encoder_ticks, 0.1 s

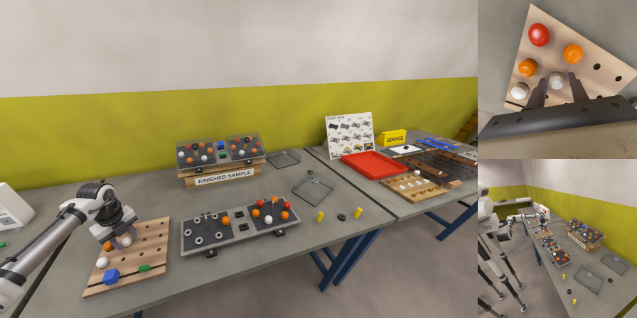R joints -81 91 89 100 -90 -91 -60, 684 263 34, 0 0 -100, 64 -77 -1, 42. Torso joints 618. Base. Camera 256 -26 581, 81 -25 -53, -29 -96 0
1130,3078,3063,3188,1019,1014,1369,42,618,0,0,2048

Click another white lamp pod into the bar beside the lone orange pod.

1130,3078,3063,3188,1019,1014,1369,19,618,0,0,2048
